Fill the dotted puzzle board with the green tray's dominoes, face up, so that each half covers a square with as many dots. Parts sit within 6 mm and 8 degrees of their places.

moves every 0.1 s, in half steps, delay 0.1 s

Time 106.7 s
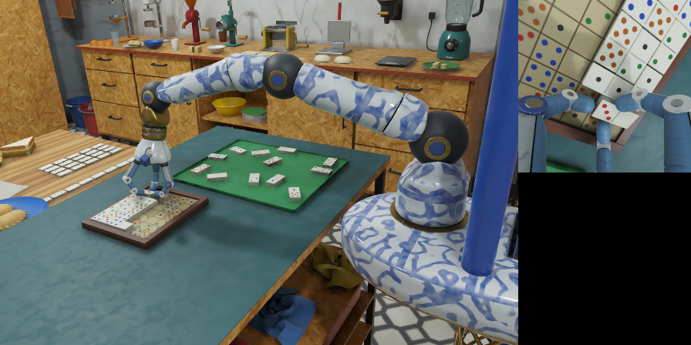C525 R427625506482597484413492549031t500476632i521512632m480511632e514549490

hold
hold
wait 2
R500492500
R500484500
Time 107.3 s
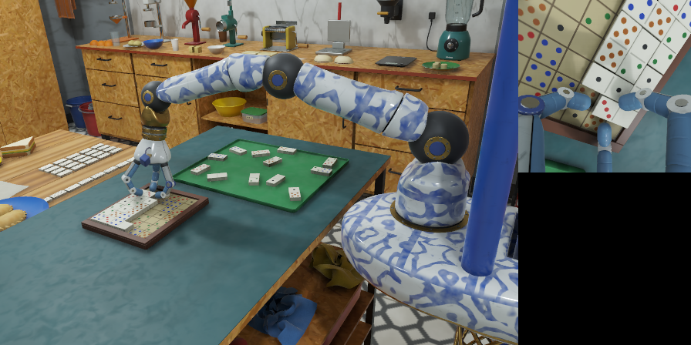C525 R427625506482597484413492549038t500473633i523513632m476514632e514549490

R506472502500502500500
R517466505499506497500
R546470514497516495500
R574482525496526492500
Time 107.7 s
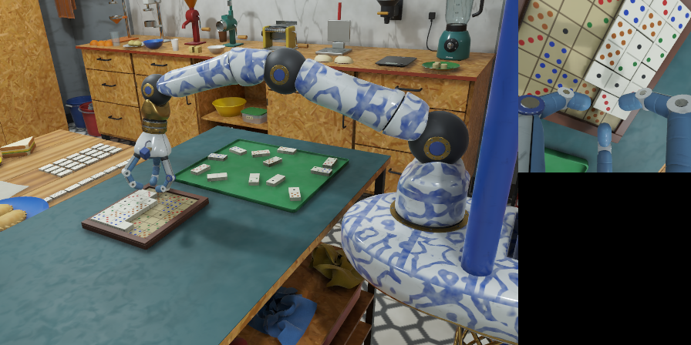C525 R428619507482597484414493551038t500473633i523513632m476514632e515545490

R602488534497536491500
R620492540495542488500
R631494543495546488500e565420493
R633498544495546488500
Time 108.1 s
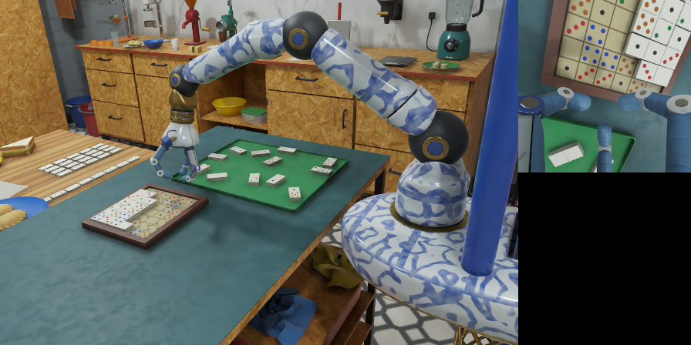C525 R448617514484598486429499571038t500473633i523513632m476514632e527527491

R633500544496548486500
R632502546496548486500
R632502546496548486500
R632502546496548486500
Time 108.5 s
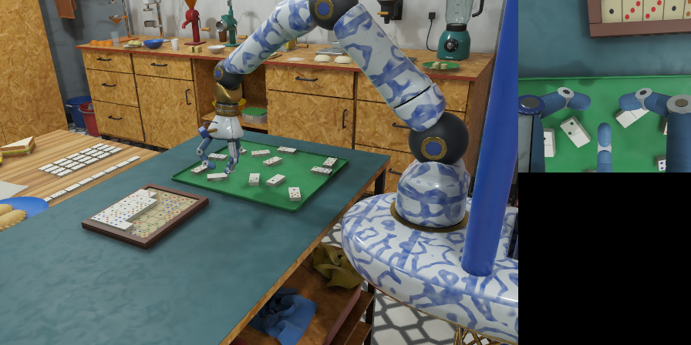C525 R480617525488599488462506592038t500473633i523513632m476514632e544511490

R632502546495548488500
R632502546497548489500
R632502546498548487500
R630504545500548487500
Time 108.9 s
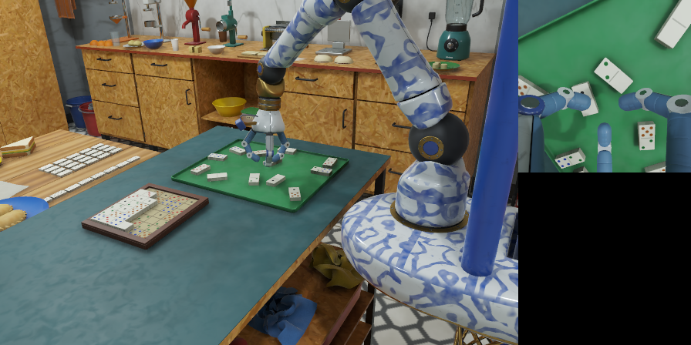C525 R505617533490599489493510599038t500473633i523513632m476514632e552506490

R630508545500548487500
R627512544499546489500
R608514538499538491500
R585514529500530492500
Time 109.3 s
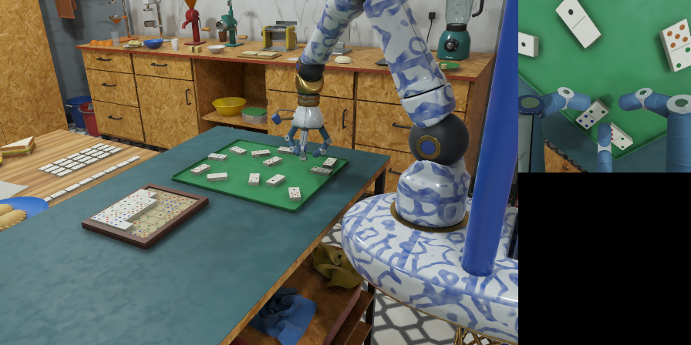C525 R536619544494599491532510594038t500473633i523513632m476514632e561504493

R553512519502520494500
R526512510501510496500
R509508505
hold
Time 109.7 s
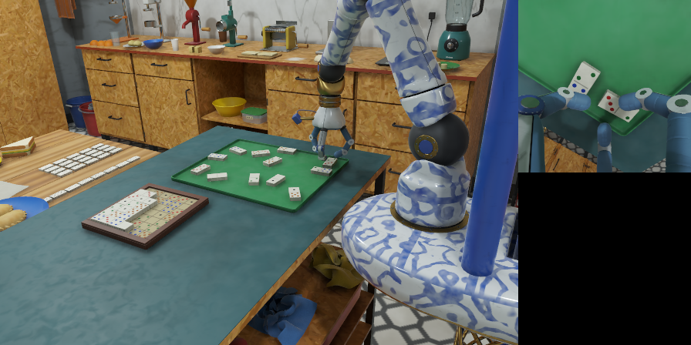C525 R545622547496600492544509589038t500473633i523513632m476514632e561504494

hold
hold
R501510503
R503520503
R501522503
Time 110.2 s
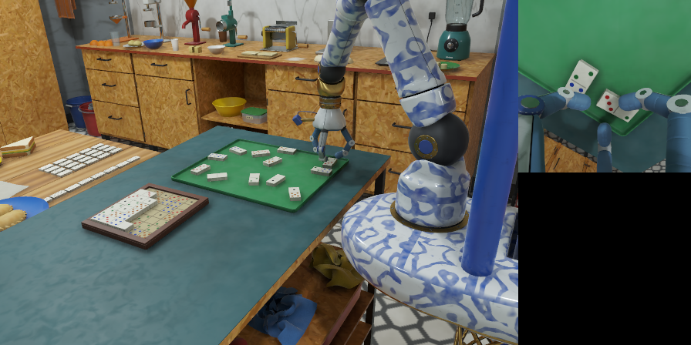C525 R546623548497600492544509589038t500473633i523513632m476514632e561505495

R500518500t500505499i498499500m502499500
R500512500t500507499i496498500m504498500
R500506500t500506500
R500502500i496498500m504498500
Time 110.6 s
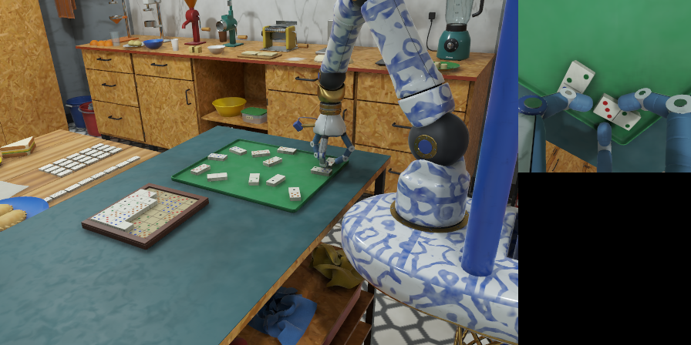C525 R546627548497600492544509589033t500477632i522513632m478513632e559506498

Rt500497500i499500500m501500500
Rt500499499i497498499m503498499
Rt500501498i496498497m504498497
Ri495497497m505497497
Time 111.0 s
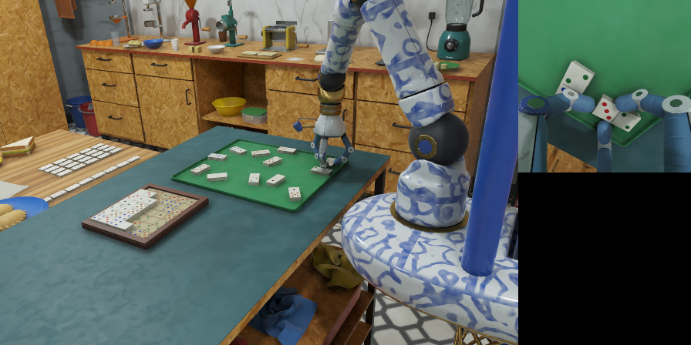C525 R546627548497600492544509589029t500478632i520511633m480511633e559507498

R500500500t500502499
Rm505499498
Rt500501500i495499498
hold
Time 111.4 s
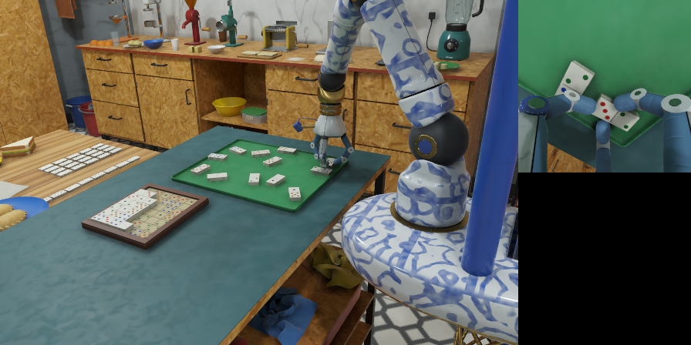C525 R546628548497600492544509589027t500480631i520509632m480510632e559507498

R500496500
R498488499
R493472496
R485462489
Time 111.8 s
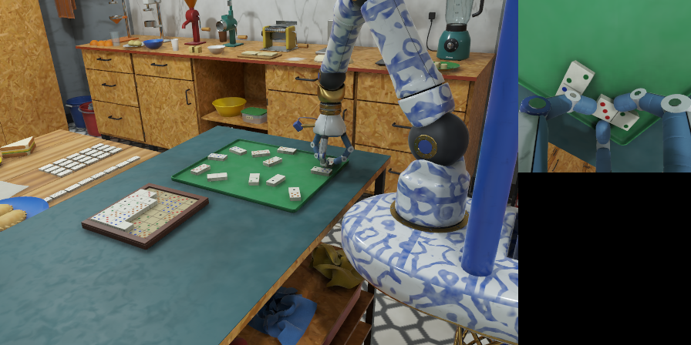C525 R546626548497600492544509589026t500481631i520509632m480510632e560506497

R462466475
R435478461499502502500
R410484446501502503500
R392484437501502504500
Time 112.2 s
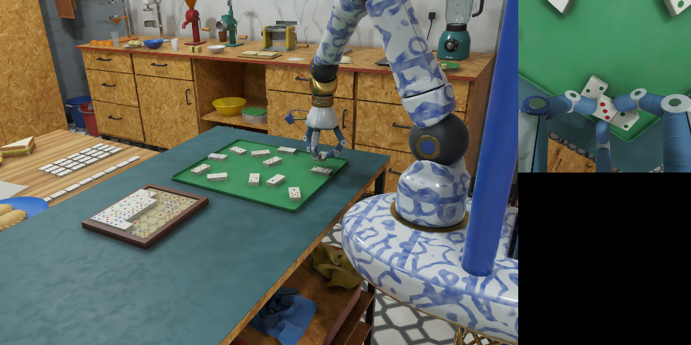C525 R535620542496600492545509589026t500481631i520509632m480510632e559503489

R381486431503502505500
R380490429
R380492429501502504500
R382494429500502506500
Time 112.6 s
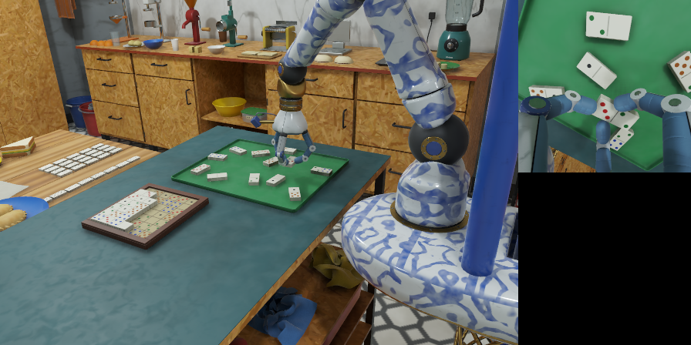C525 R510617526494600494546508589026t500481631i520509632m480510632e553503481

R382496429500502506500
R382496429503502505500
R380496429503502505500
R380496429503502505500
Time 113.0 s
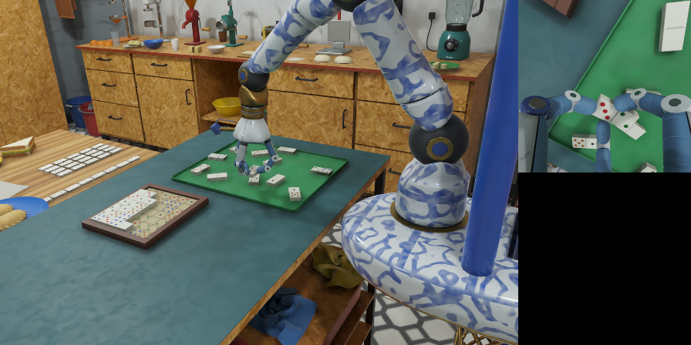C525 R488616513491599495547509588026t500481631i520509632m480510632e546506476

R381496431501502504500
R381498431500502506500
R379500431502502507500
R379500431502502507500
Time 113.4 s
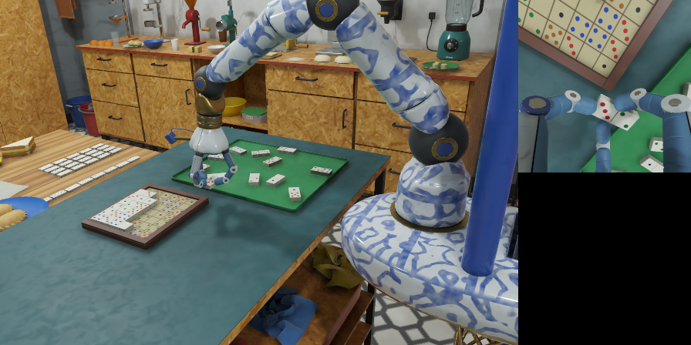C525 R462615497488599496548509587026t500481631i520509632m480510632e534513470

R381504431
R386508435503502505500
R402512444502502507500
R424512455
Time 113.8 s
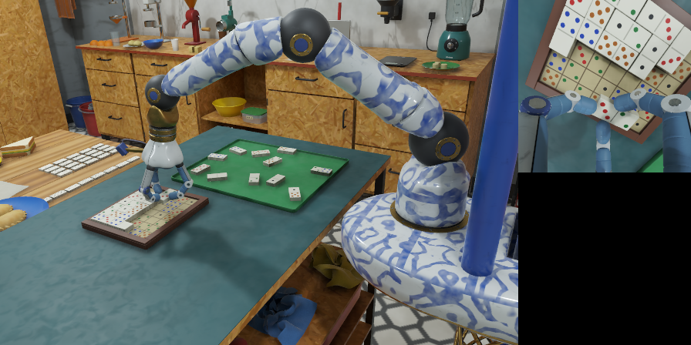C525 R437616482486599498549509587026t500481631i520509632m480510632e521527464

R451512476
R474514490
hold
hold
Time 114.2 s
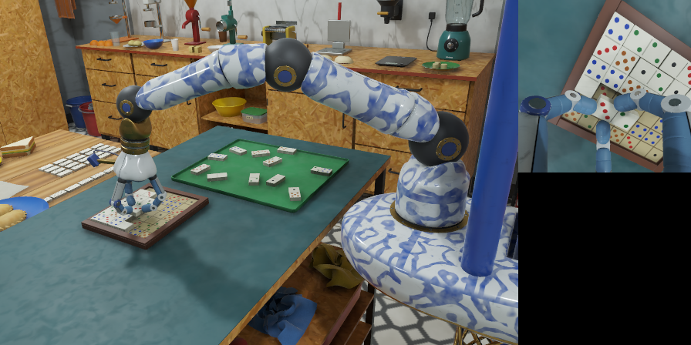C525 R426619475484599498549510586026t500481631i520509632m480510632e514538462

hold
R499500502
hold
R498508499504502499500
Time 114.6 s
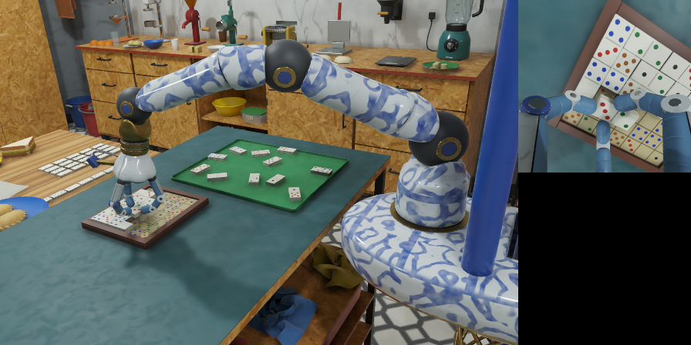C525 R425619475483599498549510587026t500481631i520509632m480510632e514538462

R498516499505502497500
R497520497504502499500
R498518499
R498512499500500500500
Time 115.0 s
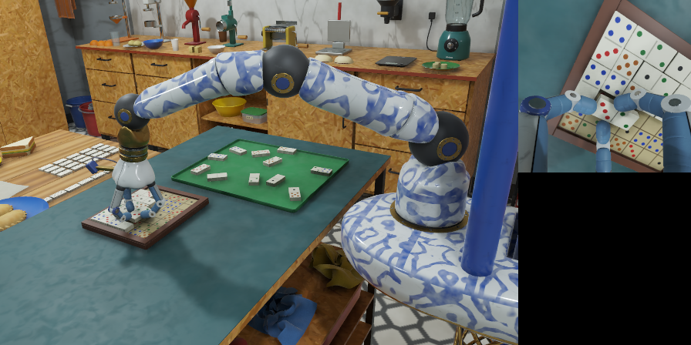C525 R425623475484599501550507586026t500481631i520509632m480510632e512540460

R496508501
Rt500498501i497501499m503500499
R500502500t500495501i501503500m500502500
Rt500493502i503504501m497504501
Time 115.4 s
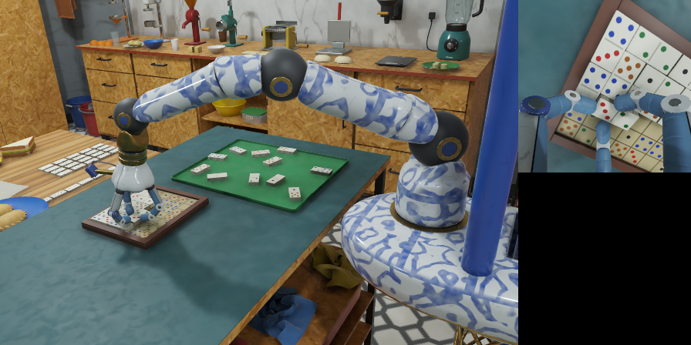C525 R424624475484599501550507586027t500480631i520510632m479510632e512542461

Rt500494501i504504500
Ri503502500
hold
hold
hold
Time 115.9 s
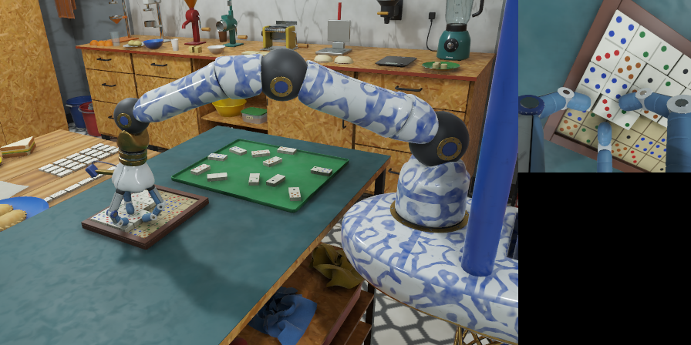C525 R424624475484599501550507586038t500473632i523514632m477513633e512542461

hold
R500492500
R500484500
R505470506
R512462514501500498500
R527468536501498496500
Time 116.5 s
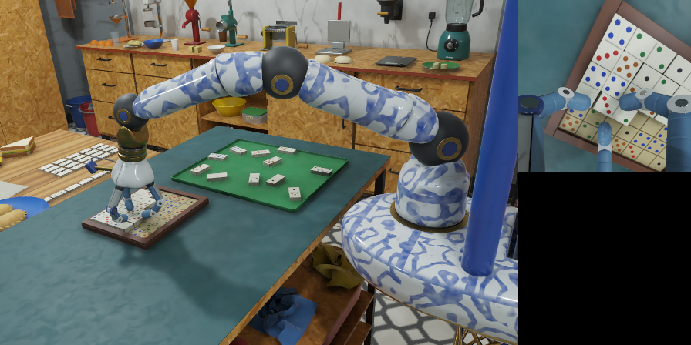C525 R424621475484599501550507586038t500473632i523514632m477513633e513540461

R545482558499496496500
R563492581500496494500
R574498597500494492500
R581502603500494492500
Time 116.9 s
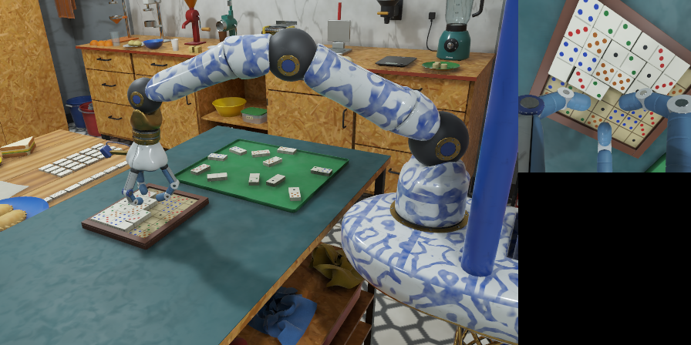C525 R433616487487599501549506587038t500473632i523514632m477513633e517532466

R582504606500494492500
R582504606499494491500
R582504606499494491500
R582506606501494490500
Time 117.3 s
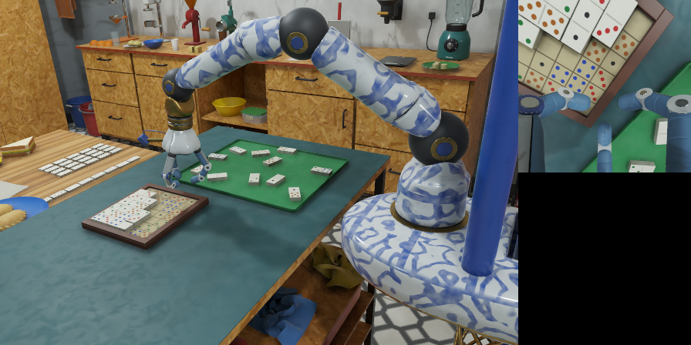C525 R451617509492600500545503589038t500473632i523514632m477513633e523525476

R578508600500494492500
R565514586500496492500
R554518567500496494500
R533518542
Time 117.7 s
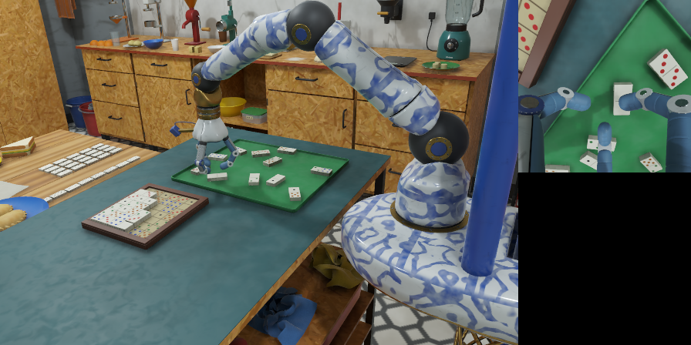C525 R467619531498600500541501591038t500473632i523514632m477514633e528524486

R517516520
R505510506501500498500
hold
hold
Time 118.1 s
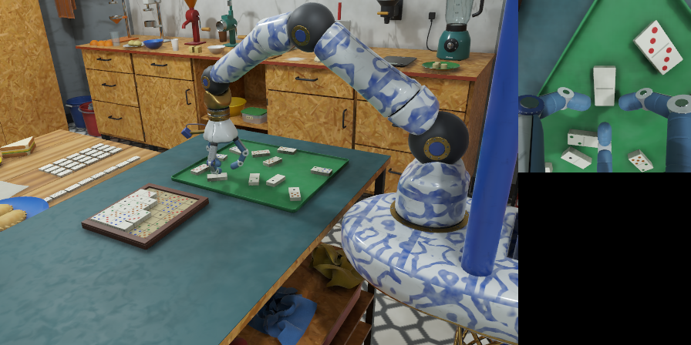C525 R472623536500600500540500592038t500473632i523514632m477514633e528525489

hold
R498508499
R498518499
R498520499
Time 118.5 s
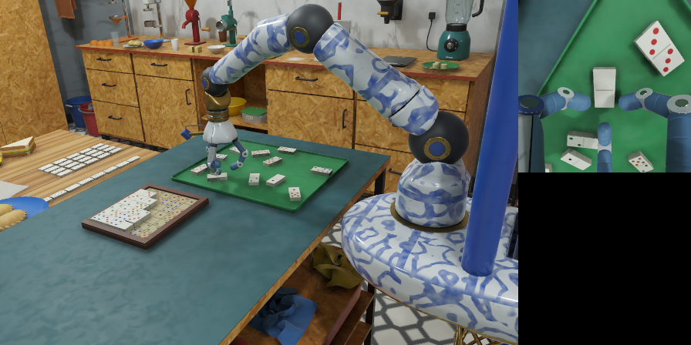C525 R471624536500600500540500592038t500473632i523514632m477514633e528525489

R500518500t500504500i498499500m503498500
R500512500t500507500i496498500m505497500
R500508500t500506500
Ri496498500m504498499
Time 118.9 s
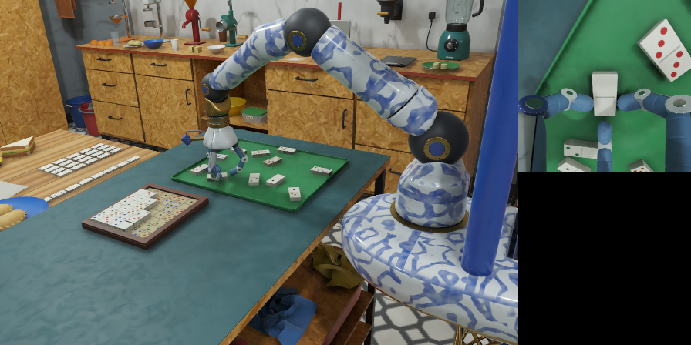C525 R471627536500600500540500592031t500478633i521513632m480512633e526527490

Rt500499499i499498499m501499499
Rt500501498i496496497m503498497
Rm503498498
R500500500t500503498i496496497m504498498
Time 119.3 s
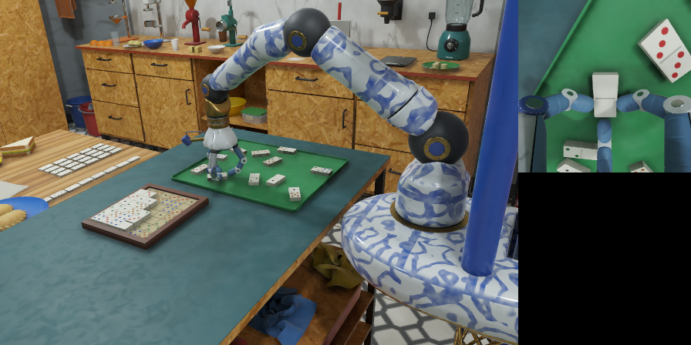C525 R471628536500600500540500592028t500477632i520512632m483510631e526527490

Ri496496498
R500500500t500504499
hold
hold
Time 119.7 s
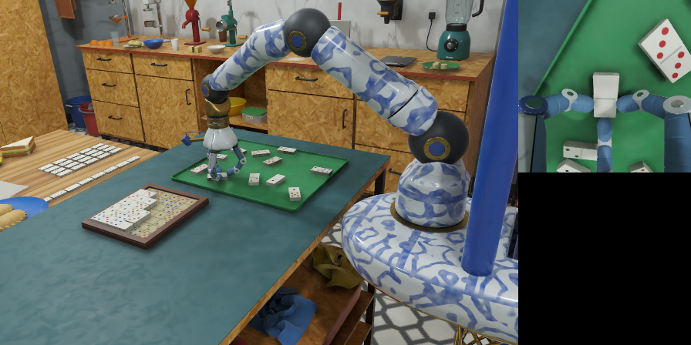C525 R471628536500600500540500592025t500478632i520513632m486508630e526527490

R500496500
R500488500
R497472495502496501500
R492458487502492501500
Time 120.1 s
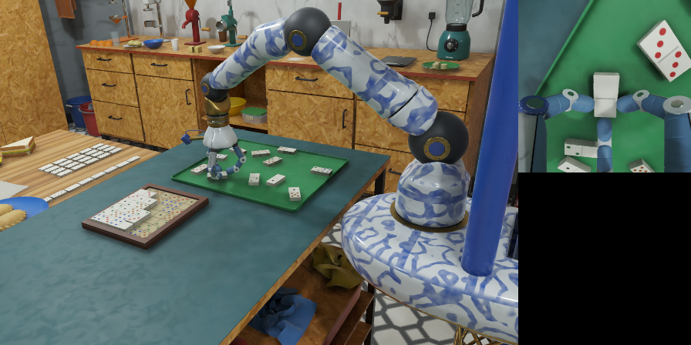C525 R471625536500600500539500592025t500478633i520513633m486508630e527526489

R476458469503480503500
R459466451505468506500
R444476432506456508500
R435484421508448509500i497494497
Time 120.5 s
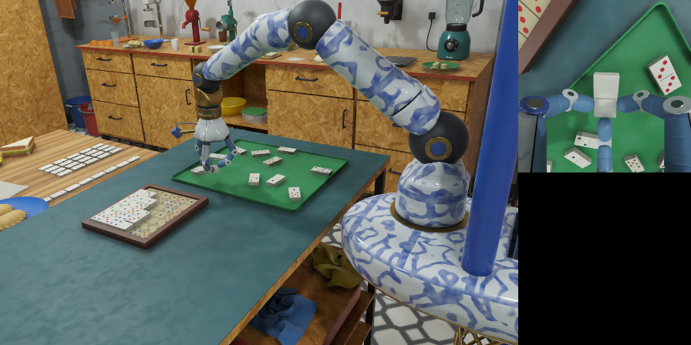C525 R463618526496600503518498598025t500478633i520513633m486508630e528522484

R429486413510444509500
R428488410512442510500
R430490411514444509500
R430492415515446507500
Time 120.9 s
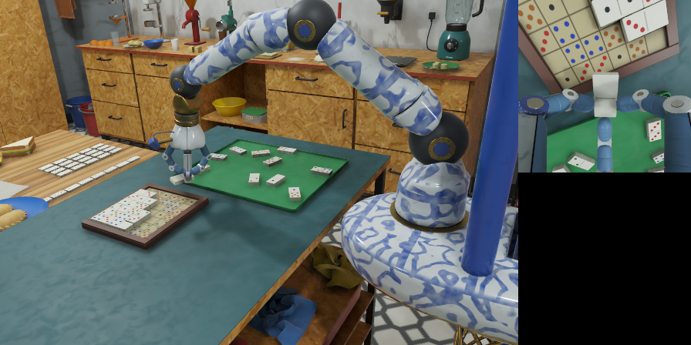C525 R448615507487599508476489597025t500478633i520512633m486508630e526522476

R439502426513454506500
R453514443509462505500
R471522466505476504500
R486524483503490503500
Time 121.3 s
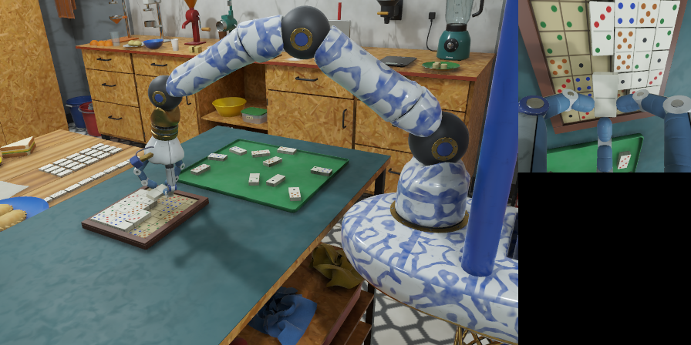C525 R437617495482598511452481586025t500478633i520512633m486508630e523525471

R496518492
R501506498500498500500
hold
hold
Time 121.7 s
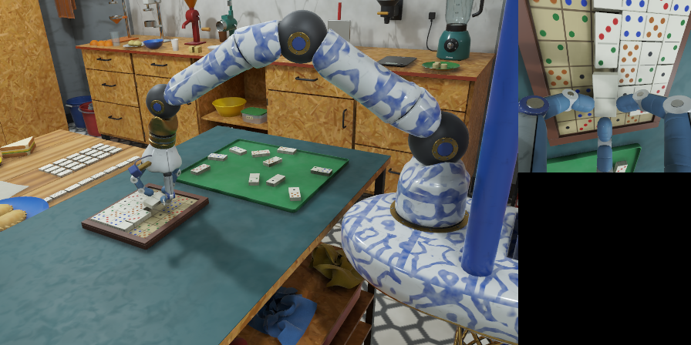C525 R436620494481597512450480584025t500478633i520512633m486508630e522526470

R499506502497504497500
R499514502496506492500
R499520502
R498520499499502497500
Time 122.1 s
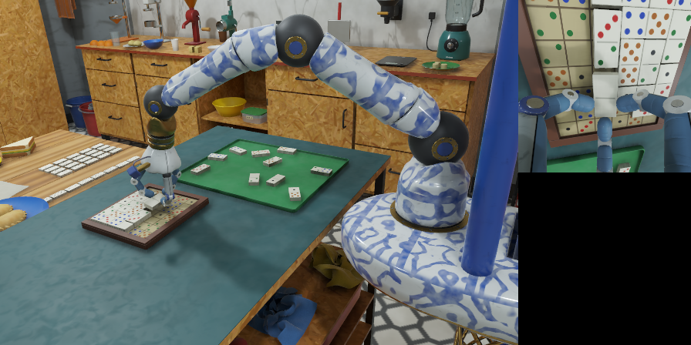C525 R437622494484598510451483586025t500478633i520512633m486508630e520528471

R496514499
R494508498t500502498i498496498
R497504497t500501499i499499499
Rt500499500i501500500
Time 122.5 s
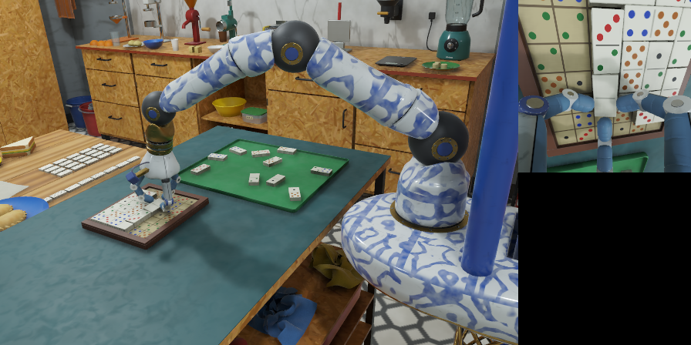C525 R436625494485598510452484586025t500478633i520512633m486508630e518531471

Ri501501500m499501500
Rt500497500i502501500m498501500
R500498500t500495500i504502500m493504501
Rt500496500i503501500m493504502
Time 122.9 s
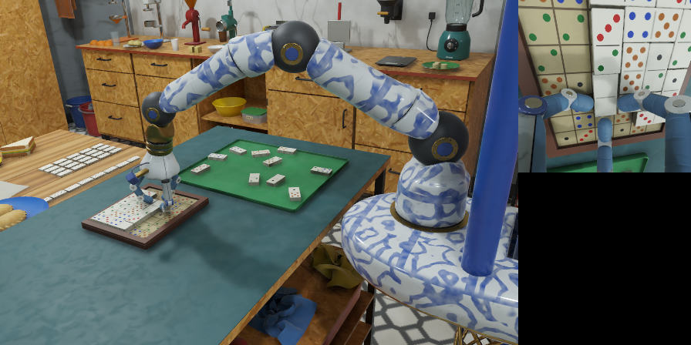C525 R436625494485598510452484586029t500476633i522513633m485509630e518531471

Ri501500500m493504502
hold
hold
hold
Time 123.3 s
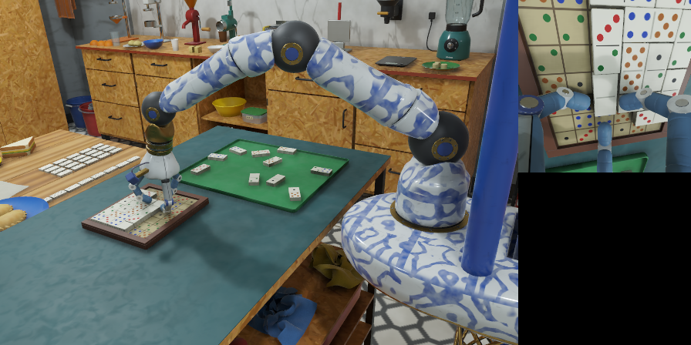C525 R436625494485598510452484586038t500472633i523514633m477513632e518531471

Rm499500501
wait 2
R500492500
R502484501
R505472504
R517466507501498498500
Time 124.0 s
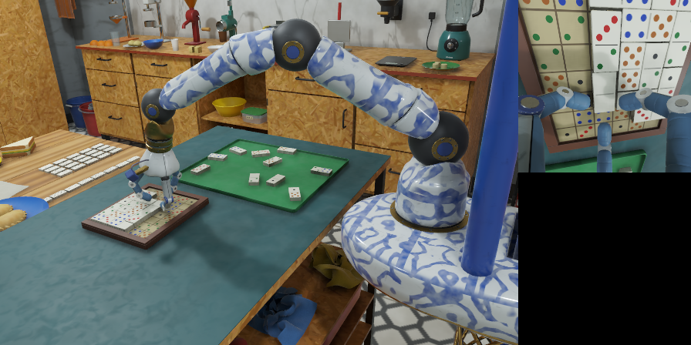C525 R436621494484598510452484586038t500472633i523514633m476513633e519529471

R541472515501494496500
R566484525499490496500
R592490535498488493500
R608492542497486491500
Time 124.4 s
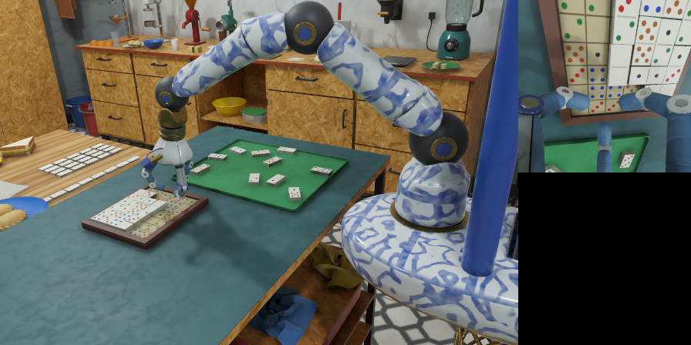C525 R446617498486599509447485583038t500472633i523514633m476513633e525523472

R618494545497484489500
R620498546497482489500
R620502546497482489500
R620502546497482489500
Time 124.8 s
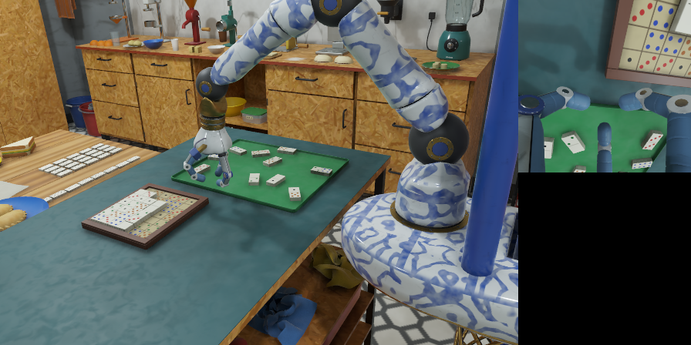C525 R474617509492599506435490575038t500472633i523514633m476513633e541509478

R622502547497482489500
R622502547497484491500
R620502546495484490500
R620502546495482490500
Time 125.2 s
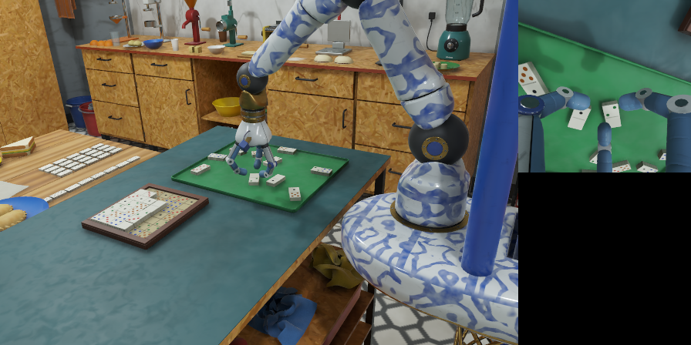C525 R497617518497600504426495568038t500472633i523514633m476513633e551504481

R619504548495482490500
R619506548495482490500
R619508548497484491500
R614510544497484491500
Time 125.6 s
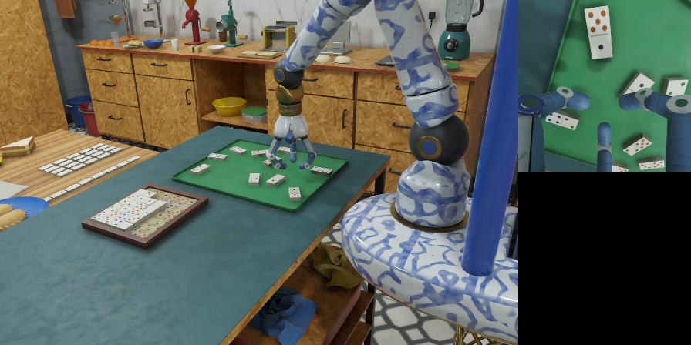C525 R526619529503600500417503556038t500472633i523514633m476513633e564500485

R597512537496486492500
R576514530496488492500
R548514519
R524512510
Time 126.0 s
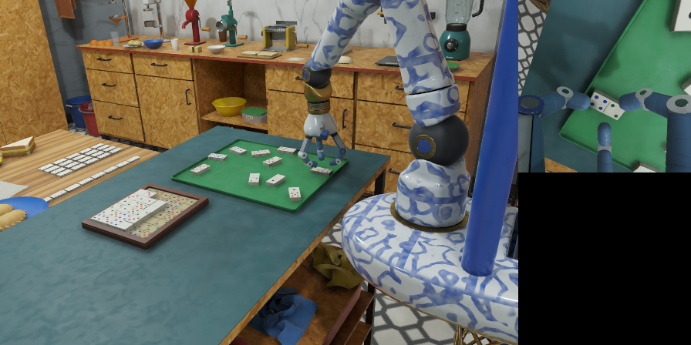C525 R542621535507600498413507549038t500472633i523514633m476513633e567500488

R509508505501498498500
hold
hold
hold
R500508500
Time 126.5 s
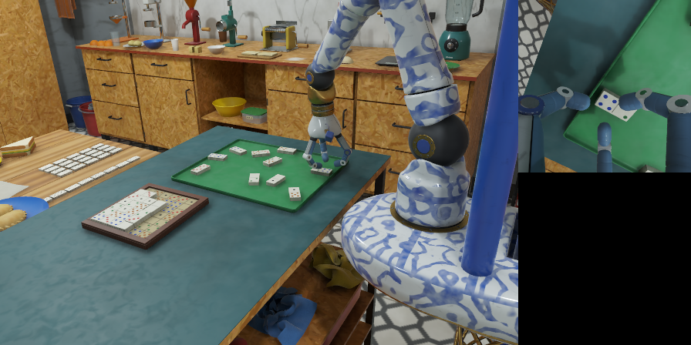C525 R544622536508600498413508548038t500472633i523514633m476513633e567501489

R502518501
R502522501
R500520500t500503500i498499500m503499500
R500512500t500506500i496497500m505498500
